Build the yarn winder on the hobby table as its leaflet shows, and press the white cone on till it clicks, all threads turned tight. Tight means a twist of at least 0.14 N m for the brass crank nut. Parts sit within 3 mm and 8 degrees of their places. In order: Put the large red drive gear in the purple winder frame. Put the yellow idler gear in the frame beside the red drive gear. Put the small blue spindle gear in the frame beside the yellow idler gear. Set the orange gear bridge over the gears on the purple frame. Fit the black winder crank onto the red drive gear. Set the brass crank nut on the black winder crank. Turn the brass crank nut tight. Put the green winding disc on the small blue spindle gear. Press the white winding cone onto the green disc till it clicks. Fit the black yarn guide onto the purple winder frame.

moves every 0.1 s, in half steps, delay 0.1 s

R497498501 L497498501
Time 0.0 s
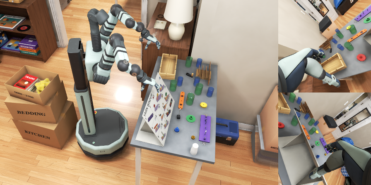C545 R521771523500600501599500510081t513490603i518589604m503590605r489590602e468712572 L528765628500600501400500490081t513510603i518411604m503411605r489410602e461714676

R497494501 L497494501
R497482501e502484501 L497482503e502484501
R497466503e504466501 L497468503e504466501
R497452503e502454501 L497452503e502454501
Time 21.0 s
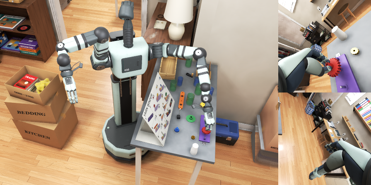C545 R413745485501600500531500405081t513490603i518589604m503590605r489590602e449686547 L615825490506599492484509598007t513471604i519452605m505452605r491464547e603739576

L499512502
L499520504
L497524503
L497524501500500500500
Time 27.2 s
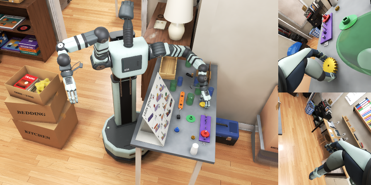C545 R414745485501600500531500405081t513490603i518589604m503590605r489590602e449686547 L627841558500600500459500591048t513492605i520431606m505432605r491466555e595783644

L497496501t501477497i499510499m500510498
L497490501t502478496i499513498m500512497r500500498
L498482499t501478496m500512497r500500498
L497474501t501479495i499513498m500512497r500500498
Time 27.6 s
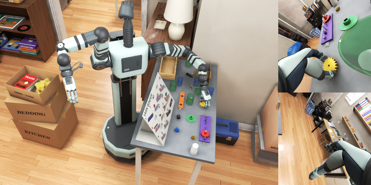C545 R414745485501600500531500405081t513490603i518589604m503590605r489590602e449686547 L626840558500600500459500591040t513487605i520433605m505436605r491466552e595782644

L500466500t501478495r500500498
L497466501t501484497i499508499m500508498r500500498
L497474501r500499498
Lt502483497m500507499r500499498
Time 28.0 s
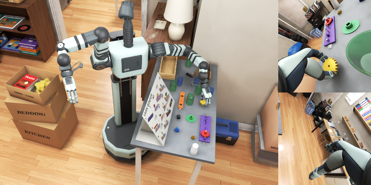C545 R414745485501600500531500405081t513490603i518589604m503590605r489590602e449686547 L626834558500600500459500591040t512488605i520434605m505436605r491466550e596780644

Lr500499498
hold
hold
Lr500499499e504490500
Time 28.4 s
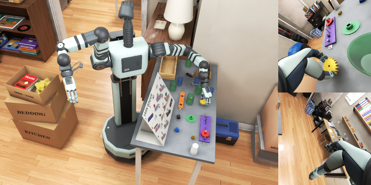C545 R414745485501600500531500405081t513490603i518589604m503590605r489590602e449686547 L627833558500600500459500591040t512488605i520434605m505436605r491465548e596780644

L499496502e509470503
Le514456503
Le516448502
Le515450501
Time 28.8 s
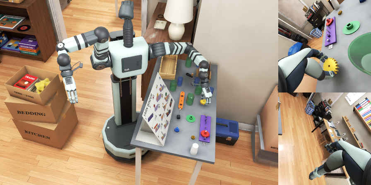C545 R414745485501600500531500405081t513490603i518589604m503590605r489590602e449687547 L627833558500600500459500591040t512488605i520434605m505436605r491464547e599772645

Le511458498
Le510462495
Le510462497
Le509466493
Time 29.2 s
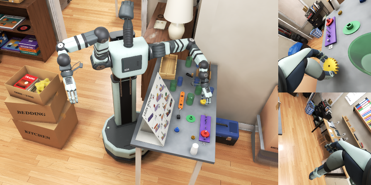C545 R414745485501600500531500405081t513490603i518589604m503590605r489590602e449687547 L626833558499600500460500591040t512488605i520434605m505436605r491464547e601763645

L500496500e508472490
Le507472492
Le507472492
Le507474492
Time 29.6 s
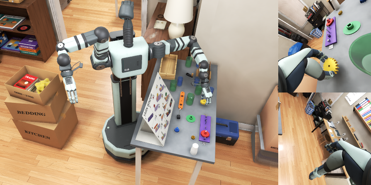C545 R414745485501600500531500405081t513490603i518589604m503590605r489590602e449686547 L627833558499600500460500591040t512488605i520434605m505436605r491464547e602757643

Re500502500 Lt503483497e505476491
Re498502499 Le505476491
Le504478489
Le504480489
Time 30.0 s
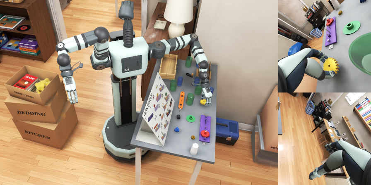C545 R414745485501600500531500405081t513490603i518589604m503590605r489590602e449686547 L627833558499600500460499591040t514488605i520434605m505436605r491464547e603752641

Re501500498 Le503480491
Le504482489
L497498501501500498500e502478490
Le504480489
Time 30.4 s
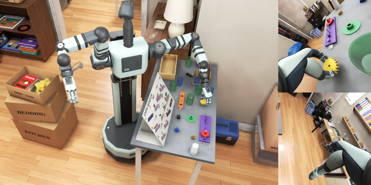C545 R414745485501600500531500405081t513490603i518589604m503590605r489590602e449686547 L627833558500600500459500591040t514488605i520434605m505436605r491464547e604748639

L497498503e503480486
L500494500498500499500e502478488
Le503482486
Le503478486
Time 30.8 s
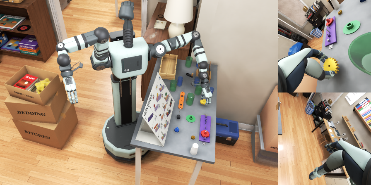C545 R414745485501600500531500405081t513490603i518589604m503590605r489590602e449687547 L627833558500600500460500591040t514488605i520434605m505437605r491464547e605744637

Le504482484
Le503480486
Le503476480
L499498502t500483497e502474477
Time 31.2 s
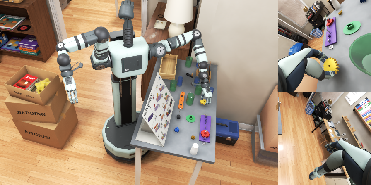C545 R414745485501600500531500405081t513490603i518589604m503590605r489590602e449686547 L627833558500600500460500591040t514488605i520434605m505437605r491464547e605739633

Le502478477
Le502472473
Le502476473
hold
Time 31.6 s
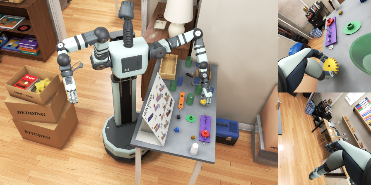C545 R414745485501600500531500405081t513490603i518589604m503590605r489590602e449687547 L627833558499600500460499591040t513488605i520434605m505436605r491464547e605733628

hold
hold
L498492489500498500500
L498484471500492500500e506526507
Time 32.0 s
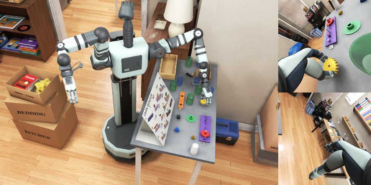C545 R414745485501600500531500405081t513490603i518589604m503590605r489590602e449687547 L627833557499600500459499591040t513488605i520434605m505436605r491464547e606733627

L497476445502480501500e512556509
L494470425503470503500e518594496
L490466413504462506500t502482497m500508498e522632470
L488464406504458506500t502481496i499508499e520644429
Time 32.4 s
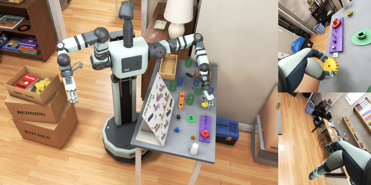C545 R414745485501600500531500405081t513490603i518589604m503590605r489590602e449687547 L626827542497600501442497581040t513488605i520434605m505436605r491464547e609752626

L485468403504458506500t502479495i499509499m499509497
L480468392505458504500t502477495i499511499m499510497e499594348
L476478391505460504500e487546339
L479490390505462504500t502476494i498512498m500512497e478496345
